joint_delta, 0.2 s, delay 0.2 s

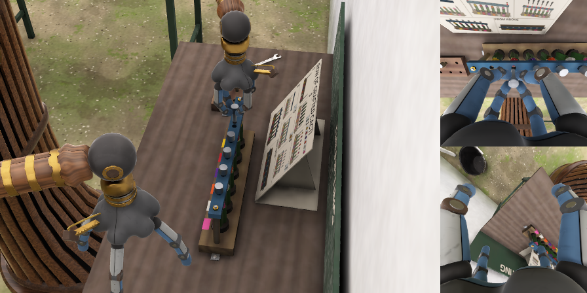R joints 86 94 -82 104 96 -97 -71, 557 -594 381, 0 0 -100, 0 100 0, 195, tips 0 -110 179, 109 0 179, 0 109 179, -109 0 179. L joints 26 92 -96 98 -89 84 26, 674 24 257, 0 0 -100, 70 -71 -1, 19, tips 0 19 178, 19 0 179, 0 -19 178, -19 0 179. Torso joints 417. Base. Camera 858 -1196 1328, -13 69 -71, 99 17 -2

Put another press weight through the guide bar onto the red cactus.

R500500500499500500499500 L500491491500490491501485t500492496i488500494m500511495r512500494 B500500500
